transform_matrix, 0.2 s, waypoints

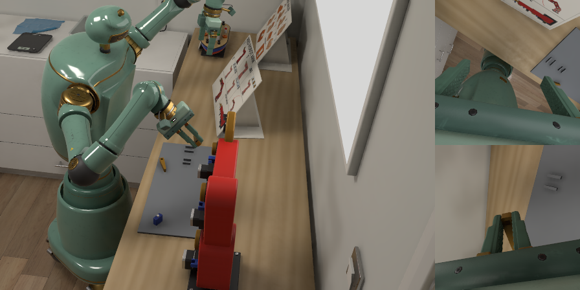R 538 -328 253, 70 8 -71, -61 -46 -65, 15. L 440 177 342, -14 -2 -99, 48 -88 -5, 110. Base. Camera 808 -1513 1128, -14 80 -59, 97 21 6
right matrix: 0.375 -0.609 0.699 0.538 -0.886 -0.456 0.078 -0.328 0.272 -0.649 -0.711 0.253; gripper: 0.015
left matrix: 0.865 0.481 -0.141 0.440 0.483 -0.875 -0.023 0.177 -0.135 -0.048 -0.990 0.342; gripper: 0.110
base: 0.000 0.000 0.000

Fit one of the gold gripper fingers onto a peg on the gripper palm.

right matrix: 0.263 -0.593 0.761 0.546 -0.946 -0.315 0.081 -0.341 0.191 -0.741 -0.644 0.275; gripper: 0.000
left matrix: 0.865 0.481 -0.141 0.440 0.483 -0.875 -0.023 0.176 -0.134 -0.049 -0.990 0.342
